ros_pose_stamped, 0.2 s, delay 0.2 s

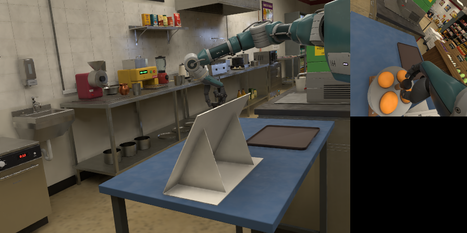R 418 -555 200, 1 3 -100, -93 -36 -2, 34, tips 15 22 125, 24 71 125, 7 71 125, -10 40 66, -21 40 59. Base. Camera 484 886 440, 8 -98 -20, -99 -7 -9
pose: {position: {x: 0.4180, y: -0.5550, z: 0.1995}, orientation: {x: -0.824, y: 0.566, z: 0.004, w: 0.014}}
gripper: {position: 0.0341}
thumb: {thumb_x: 0.0155, thumb_y: 0.0220, thumb_z: 0.1246}
index: {index_x: 0.0235, index_y: 0.0714, index_z: 0.1252}
middle: {middle_x: 0.0068, middle_y: 0.0708, middle_z: 0.1253}
ring: {ring_x: -0.0101, ring_y: 0.0400, ring_z: 0.0661}
little: {little_x: -0.0213, little_y: 0.0395, little_z: 0.0589}
base: {forward: 0.0000, left: 0.0000, turn_left: 0.000}

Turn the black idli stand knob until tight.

pose: {position: {x: 0.4182, y: -0.5553, z: 0.1987}, orientation: {x: -0.980, y: 0.196, z: 0.008, w: 0.012}}
gripper: {position: 0.0339}
thumb: {thumb_x: 0.0153, thumb_y: 0.0222, thumb_z: 0.1246}
index: {index_x: 0.0235, index_y: 0.0715, index_z: 0.1251}
middle: {middle_x: 0.0068, middle_y: 0.0709, middle_z: 0.1253}
little: {little_x: -0.0213, little_y: 0.0388, little_z: 0.0596}
base: {forward: 0.0000, left: 0.0001, turn_left: 0.000}
